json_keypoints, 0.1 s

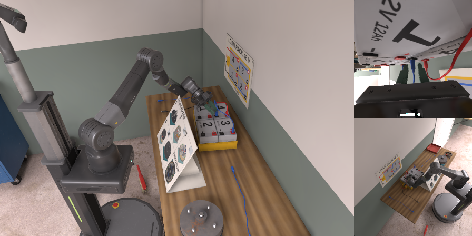R 607 377 130, 66 -56 -51, 65 76 0, 25. Base. Camera 525 -834 1013, -9 79 -61, 100 7 -6
{"arm": {"points": [528.2, 443.4, 191.3, 592.7, 359.6, 130.3, 621.5, 393.7, 130.3]}, "base": [0.0, 0.0, 0.000]}

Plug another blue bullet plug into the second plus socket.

{"arm": {"points": [507.9, 455.8, 218.0, 566.1, 368.8, 155.1, 597.5, 400.5, 156.2]}, "base": [0.0, 0.2, 0.000]}
